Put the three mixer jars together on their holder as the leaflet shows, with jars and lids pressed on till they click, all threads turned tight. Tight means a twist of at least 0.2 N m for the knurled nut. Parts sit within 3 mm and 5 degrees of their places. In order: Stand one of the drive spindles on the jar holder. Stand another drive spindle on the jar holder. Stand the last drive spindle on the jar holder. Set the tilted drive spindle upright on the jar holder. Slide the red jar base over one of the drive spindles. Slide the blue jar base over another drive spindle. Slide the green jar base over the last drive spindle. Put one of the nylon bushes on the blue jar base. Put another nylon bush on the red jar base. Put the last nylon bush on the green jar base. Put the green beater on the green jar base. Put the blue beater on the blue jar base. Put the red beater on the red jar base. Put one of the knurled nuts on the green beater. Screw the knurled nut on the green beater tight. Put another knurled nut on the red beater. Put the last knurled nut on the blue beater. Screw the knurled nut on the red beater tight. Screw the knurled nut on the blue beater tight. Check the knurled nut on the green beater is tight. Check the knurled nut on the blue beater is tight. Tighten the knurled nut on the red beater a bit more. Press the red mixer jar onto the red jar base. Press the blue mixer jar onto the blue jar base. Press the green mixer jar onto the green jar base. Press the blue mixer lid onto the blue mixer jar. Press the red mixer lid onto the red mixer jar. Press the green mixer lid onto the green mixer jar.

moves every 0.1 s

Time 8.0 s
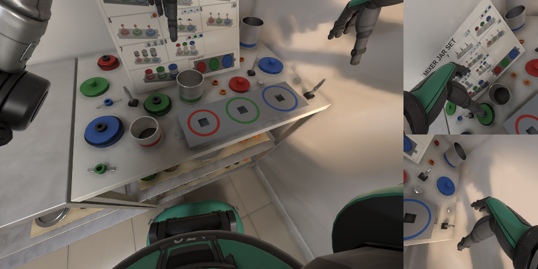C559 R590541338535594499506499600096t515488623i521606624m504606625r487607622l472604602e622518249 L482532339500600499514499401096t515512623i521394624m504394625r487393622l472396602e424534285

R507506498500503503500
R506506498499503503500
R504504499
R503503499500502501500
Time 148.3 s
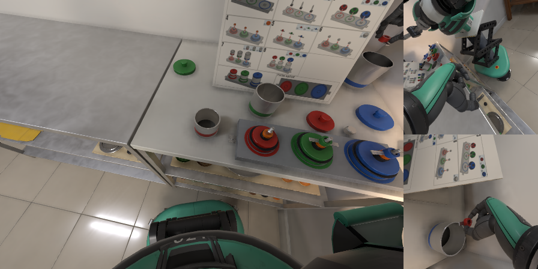C559 R640544360521595522427500568010t515529624i515564625m507544568r490541561l479540555e616522264 L390557283500600500412500548022t516478606i517427608m506456574r491460566l479461559e369524218

R475489447497480503500t500505499i501495499m500500499r499501499
R470492448496480502500t500506499i501494499r499501498l500501499
R466495450496481502500t500507499m500501498l500501498
R461498453497483502500t501508498i501493498m500500497r500501498
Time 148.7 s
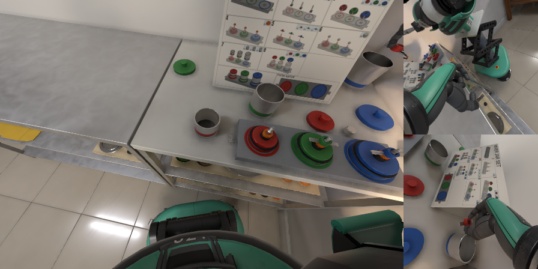C559 R628540339513596523411501546010t515529624i515563625m507544567r490541559l478541554e623522246 L390557283500600500412500548022t516478606i517427608m506456574r491460566l479461559e369524218

R457501456498484502500i501492498m500500497r500501498l500501498
R453504460499484501500t501509498m500500497r500501498e504496464
R452507466500480501500m500501498r500501498l500500498e502500476
R452509472500476501500
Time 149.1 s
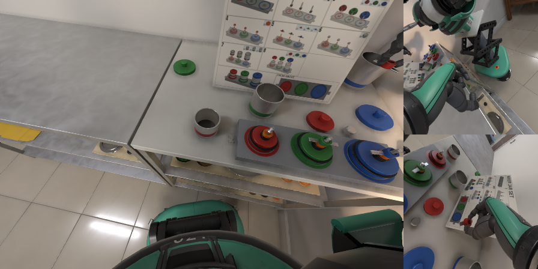C559 R609542322507597525403501522010t515530624i515563625m507544563r490543557l478542552e625521230 L390557283500600500412500548022t516478606i517427608m506456574r491460566l479461559e369524218

R452510475500474501500
R451511476501474501500
R450511476501474501500
R450510476501474501500
